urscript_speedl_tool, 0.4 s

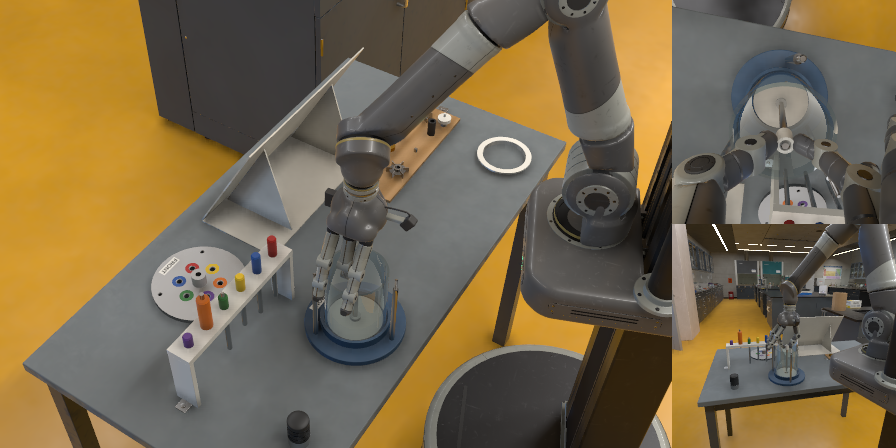R 41 1244 1081, -2 100 -4, -44 -5 -90, 12, tips 0 -18 176, 30 108 170, 0 18 178, -30 95 176. Base. Camera 1431, 0 73 69, 100 0 0

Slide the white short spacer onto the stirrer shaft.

speedl(in_tool([0.000, 0.000, 0.000, 0.00, 0.00, 0.00]), a=5)
rq_move(225)
set_thumb([0.000, -0.029, 0.009])
set_index([0.000, 0.000, 0.000])
set_middle([0.000, 0.041, 0.013])
set_ring([0.000, 0.000, 0.000])
set_base([0.000, 0.000, 0.000])
